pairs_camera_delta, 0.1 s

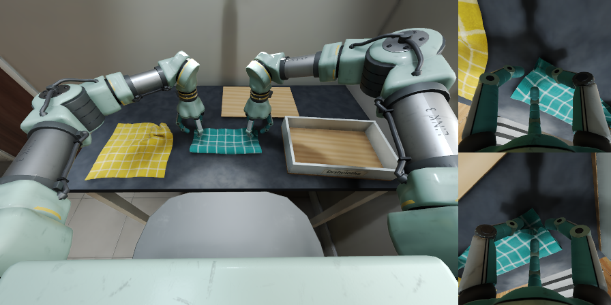R 103 -89 658, 3 61 79, 45 70 -56, 41, tips 0 -30 147, 24 14 146, -24 14 147. L -137 -91 658, -3 61 79, 43 -71 56, 41, tips 0 29 147, 24 -14 147, -24 -14 147. Base. Camera 1279, 0 -58 -81

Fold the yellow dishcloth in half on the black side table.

R: position x=+5 y=-1 z=-51 rotation rx=+0.5 ry=-2.0 rz=-2.0 grip=+11 thumb thumb_x=+0 thumb_y=-5 thumb_z=+0 index index_x=+5 index_y=+3 index_z=+0 middle middle_x=-5 middle_y=+3 middle_z=+0 | L: position x=-1 y=+1 z=-51 rotation rx=+0.5 ry=+1.6 rz=+1.4 grip=+11 thumb thumb_x=+0 thumb_y=+4 thumb_z=+0 index index_x=+5 index_y=-3 index_z=+0 middle middle_x=-6 middle_y=-3 middle_z=+0 | base forward=+0 left=+0 turn_left=+0.0
